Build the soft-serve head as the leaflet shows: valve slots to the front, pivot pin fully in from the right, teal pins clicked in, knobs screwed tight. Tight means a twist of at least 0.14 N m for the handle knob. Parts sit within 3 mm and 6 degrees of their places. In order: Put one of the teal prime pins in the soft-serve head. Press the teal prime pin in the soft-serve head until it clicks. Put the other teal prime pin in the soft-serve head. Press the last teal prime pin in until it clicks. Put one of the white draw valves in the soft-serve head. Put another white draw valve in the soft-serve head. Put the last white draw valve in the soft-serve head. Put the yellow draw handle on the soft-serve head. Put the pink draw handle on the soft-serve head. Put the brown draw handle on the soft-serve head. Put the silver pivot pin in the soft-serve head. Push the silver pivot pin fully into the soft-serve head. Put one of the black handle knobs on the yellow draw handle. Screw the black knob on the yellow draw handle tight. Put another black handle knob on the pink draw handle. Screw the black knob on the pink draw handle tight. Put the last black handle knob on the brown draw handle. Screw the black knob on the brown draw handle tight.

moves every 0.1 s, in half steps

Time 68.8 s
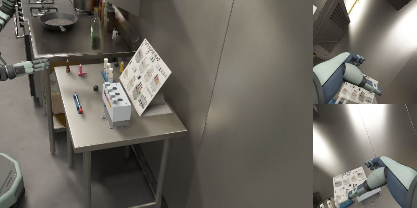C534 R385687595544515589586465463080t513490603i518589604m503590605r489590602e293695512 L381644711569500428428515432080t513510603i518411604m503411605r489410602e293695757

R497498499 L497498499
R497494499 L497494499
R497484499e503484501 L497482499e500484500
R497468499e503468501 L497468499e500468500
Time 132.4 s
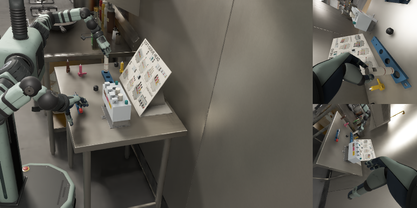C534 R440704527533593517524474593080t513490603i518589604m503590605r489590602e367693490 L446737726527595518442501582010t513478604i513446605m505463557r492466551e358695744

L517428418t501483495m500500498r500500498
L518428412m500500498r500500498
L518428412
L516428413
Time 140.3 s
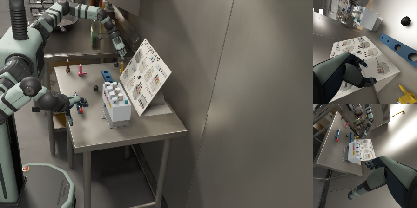C534 R440704527533593518524474593080t513490603i518589604m503590605r489590602e367693490 L469738725530595513458501591026t512487605i512434606m505463562r492467555e380676741

L502552595502506499500
L500548587502504499500
L501538568502504499500
L500526546
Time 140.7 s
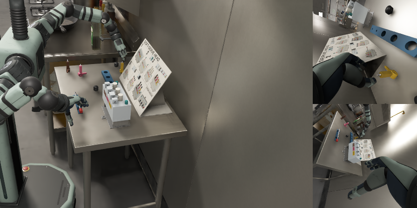C534 R440704527533593517524474593080t513490603i518589604m503590605r489590602e367693490 L469747742531594513461500592026t512488605i512434606m505463562r492467555e385677740

L499512523
hold
hold
hold
hold
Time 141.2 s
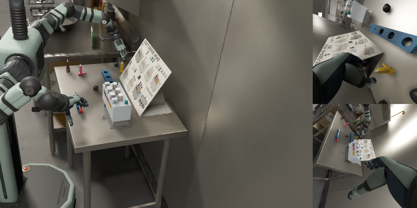C534 R440704527533593518524474593080t513490603i518589604m503590605r489590602e366693490 L469748744531594513461500592026t512488605i512434606m505463562r492467555e387678740

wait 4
L498498496
hold
hold
hold
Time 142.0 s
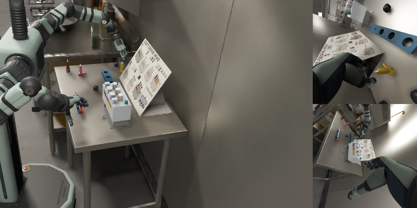C534 R440704527533593518524474593080t513490603i518589604m503590605r489590602e367693490 L469748743531594513461500592026t512488605i512434606m505463562r492467555e386678740

L497514499t500496500i500505500
L497528499t500495500i500506500
L497536499t500495500i500506500
L498536501t500495500i500507500
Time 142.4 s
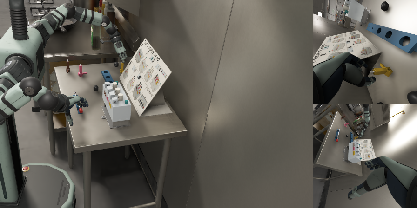C534 R440704527533593518524474593080t513490603i518589604m503590605r489590602e367693490 L469753743531594513461500592020t513484605i513439606m505463562r492467555e387680740

L497534499t500495500i500507500
L497526499t500495500i500507500
L497514499t500495500i501507500
Lt500495500i501507500
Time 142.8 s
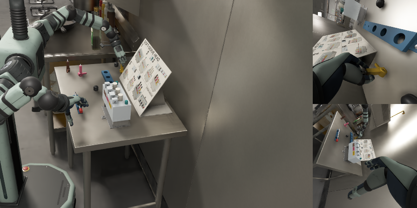C534 R440704527533593517524474593080t513490603i518589604m503590605r489590602e367693490 L469759743531594513461500592011t513478605i513447606m505463562r492467555e388682740

Lt500495500i501507500
Lt500495500i501507500
Lt500498499
Lt500495498i501507497
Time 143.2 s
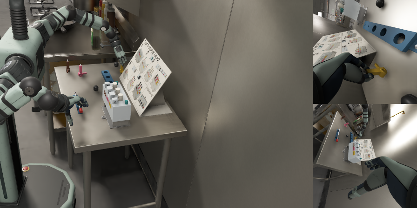C534 R440704527533593518524474593080t513490603i518589604m503590605r489590602e367693490 L469759743531594513461500592005t513475605i514452607m505463562r492467555e388682740

Lt501490497i502510496m500500498r500500498
Lt501486496i501511495m500500497
Lr500500497
Li501512495m500500497
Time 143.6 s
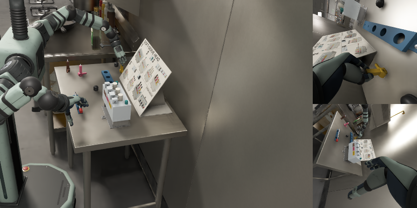C534 R440704527533593517524474593080t513490603i518589604m503590605r489590602e367693490 L469759743531594513461500592004t512474604i513453606m505463560r492466553e388682740

L497496499500498500500r500500498
L492480498498496501500m500500497r500500498
L483462494498492501500e468496513
L460444485496482502500m500500497r500500498
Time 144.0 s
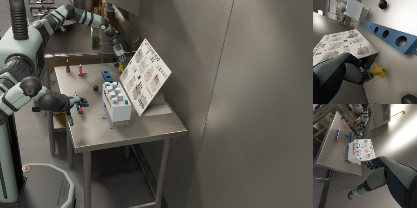C534 R440704527533593517524474593080t513490603i518589604m503590605r489590602e366693490 L468755743530594513458501591004t512475604i513453606m505463557r492466551e385682741

L440432474496472505500
L434426459496466505500m500500498r500500498
L442426445496464505500
L462428432496462505500t502487497m500499498r500499498
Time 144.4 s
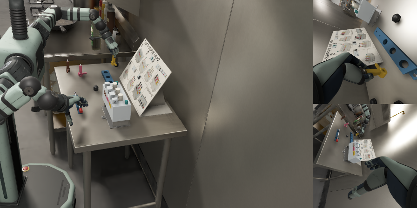C534 R439704527533593518524474593080t513490603i518589604m503590605r489590602e366693490 L455741735524596516438502578004t512475604i513453606m506463554r492466549e365688745

L484428425497462506500
L504422425498464505500
L519418430499464503500
L524418436499464503500t502487496r500499499
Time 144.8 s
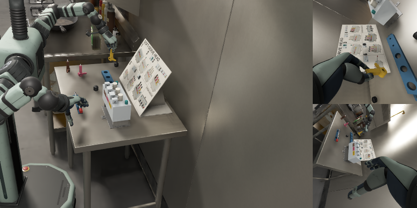C534 R440704527533593517524474593080t513490603i518589604m503590605r489590602e367693490 L456725719516596521419501559004t512474605i513453606m506462553r492465548e367683744

L523424442497466504500
L519440455496474502500
L513458470498482501500
L506478485
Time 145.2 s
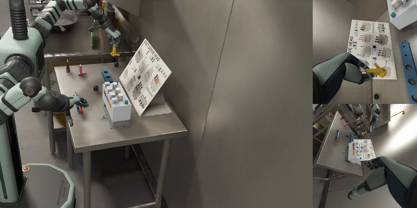C534 R440704527533593518524474593080t513490603i518589604m503590605r489590602e367693490 L460712709510597522409500542004t513474605i513453606m506462553r492465547e376669741

hold
L496498502
hold
hold
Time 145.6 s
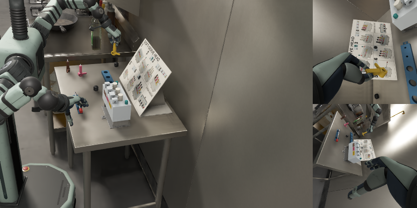C534 R440704527533593518524474593080t513490603i518589604m503590605r489590602e366693490 L460711709510597522409500541004t513474605i513453606m506462553r492465547e377668740

hold
L498500501 B499497500
B496490500
B491480501
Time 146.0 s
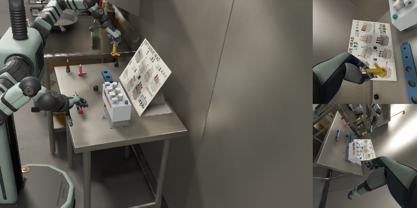C534 R439704525533593517524474594080t513490603i518589604m503590605r489590602e366693489 L460712708510597522409500541004t513474605i513453606m506462553r492465547e376668738

B487469502
B483458502
B479450502
B476444503
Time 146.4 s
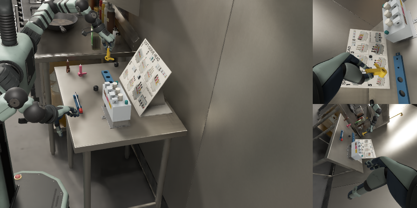C534 R433704506533593518524474593080t513490603i518589604m503590605r489590602e361693472 L452711688510597522409500540004t513474605i513453606m506462553r492465547e369668722

B475441503
B475439503
B475439503
B476441503
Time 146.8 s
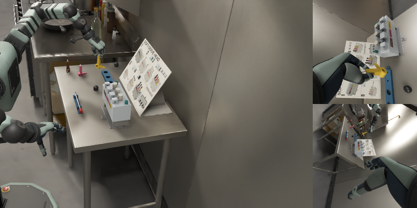C534 R425704480533593518523474594080t513490603i518589604m503590605r489590602e353693446 L442711662510597522408500539004t513474605i513453606m506462553r492465547e359668696

B477446503
B480452502
B483460502
B487470501
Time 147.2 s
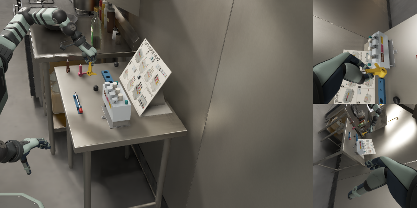C534 R419704460533593519522473594080t513490603i518589604m503590605r489590602e347693424 L435710642510597523408500539004t513474605i513453606m506462553r492465547e352668674

B492480501
hold
hold
hold
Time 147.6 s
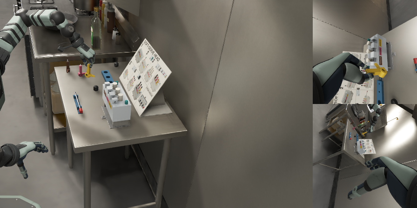C534 R418704457532593518522474594080t513490603i518589604m503590605r489590602e346693419 L434711640509597523408500539004t513474605i513453606m506462553r492465547e350668669

hold
hold
hold
hold
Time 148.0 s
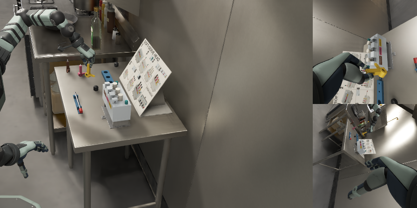C534 R418704457533593518522474594080t513490603i518589604m503590605r489590602e345693419 L434711640509597523408500539004t513474605i513453606m506462553r492465547e350668669

hold
hold
hold
hold
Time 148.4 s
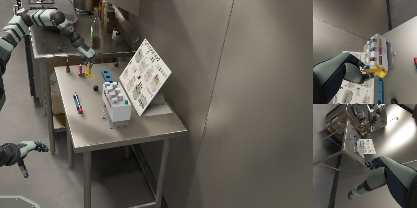C534 R418704457532593518522474594080t513490603i518589604m503590605r489590602e346693419 L434711640509597522408500539004t513474605i513453606m506462553r492465547e350668669

L506502483500490500500
L518508463500478500500
L534516438503466501500
L546520422505454502500
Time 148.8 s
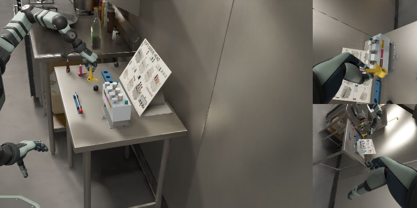C534 R418704457533593518522474594080t513490603i518589604m503590605r489590602e345693419 L439713631504597525402499521004t513474605i513453606m506462553r492465547e358661664

L552522412505448502500
L552524408505446502500
L548524410506448499500e612440338
L543522417508452498500e587450327
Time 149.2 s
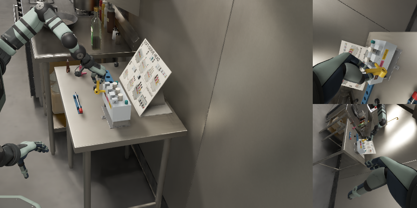C534 R418704457532593518522474594080t513490603i518589604m503590605r489590602e345693419 L451719612492595529402497482004t513474605i513453606m506462553r492465547e383645637

L533514436508462498500e558472352
L522510456505474497500e535492394
L510504481504486498500
hold
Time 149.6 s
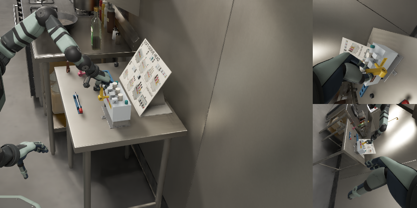C534 R418704457532593518522474594080t513490603i518589604m503590605r489590602e345693419 L455721604488594531406499466004t513474605i513453606m506462553r492465547e392642614

hold
hold
Li502511496r499499500
hold
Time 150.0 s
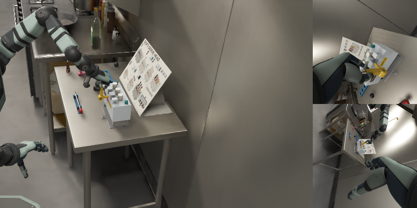C534 R418704457533593518522474594080t513490603i518589604m503590605r489590602e345693419 L455721604488594531406499466004t513474605i513453606m506462553r492464547e392642614

hold
hold
hold
hold
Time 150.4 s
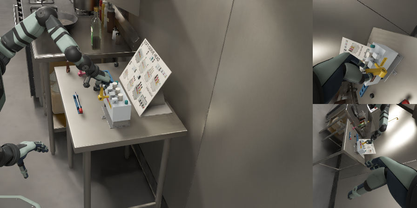C534 R418704457532593518522474594080t513490603i518589604m503590605r489590602e345693419 L455721604488594531406499466004t513474605i513453606m506462553r491464547e392642614

hold
L497500504
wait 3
L510502506e502500487
L524506510499498498500e506500478
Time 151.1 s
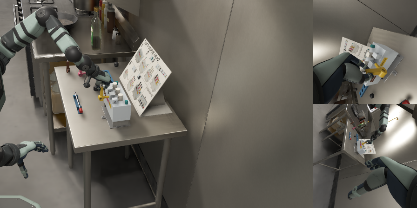C534 R418704457532593518522474594080t513490603i518589604m503590605r489590602e345693419 L455721604488594531406499466004t513474605i513453606m506462553r491464547e392642613

L531508510
L531510510502498499500
L529508511502498499500
L526504511
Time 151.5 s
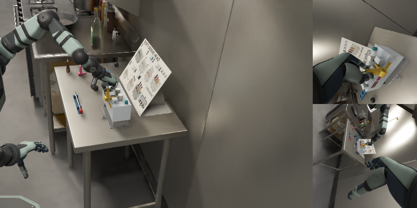C534 R418704457532593518522474594080t513490603i518589604m503590605r489590602e345693419 L463723607488594532407500464004t513474605i513453606m506462553r491464547e395644610

L522502511
L519498510
L518498508
L518500508
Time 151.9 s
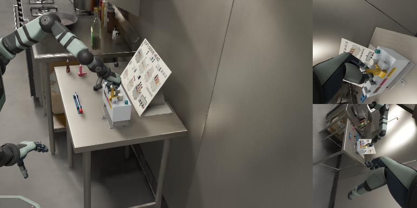C534 R418704457533593518522474594080t513490603i518589604m503590605r489590602e345693419 L468723608488594532407500464004t513474605i513453606m506462553r491464547e397646609

L514502508
L508504507
hold
hold
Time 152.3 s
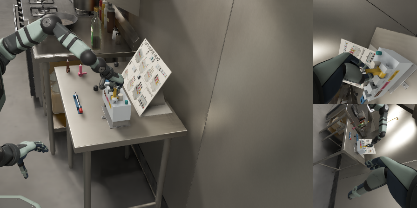C534 R418704457532593518522474594080t513490603i518589604m503590605r489590602e345693419 L471724609488594532407500464004t513474605i513453606m506462553r491464547e398648608

L498500501
hold
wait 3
Lt501493498i501506498
Lt499500500i500501500
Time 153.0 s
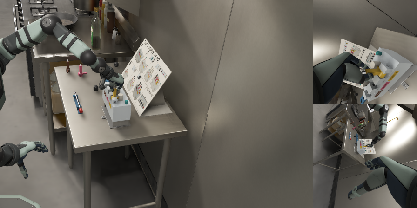C534 R418704457532593518522474594080t513490603i518589604m503590605r489590602e345693419 L471724609488594532407500464004t513474605i513452606m506462553r491464547e398648608

Lt500501500i500499500
hold
L497498504t501501500i500499500
Li500499500
L496494502t500505500i499495500m500500501
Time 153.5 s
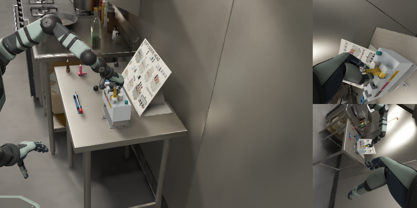C534 R418704457532593518522474594080t513490603i518589604m503590605r489590602e345693419 L471724609488594532407500464007t512476605i513450606m506462553r491464547e398648608

L496486502t500507499i499490499m500499503r500501504
L496464502t500509499i499488499m500501505
L497446506498502501500t500510500i500487500m500503505r500501504
L490448524496518500500i500491500m500502504r501501504
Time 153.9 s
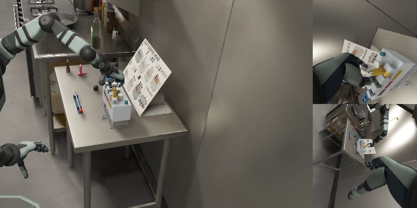C534 R418704457532593518522474594080t513490603i518589604m503590605r489590602e345693419 L471717610488594531406500465021t512485604i512439605m506463557r491465551e396645608

L480464547492534502500t500503500m500500504r501501504
L475484566489548501500m500499504
L474502573488554500500r500501502
L473512572488556500500
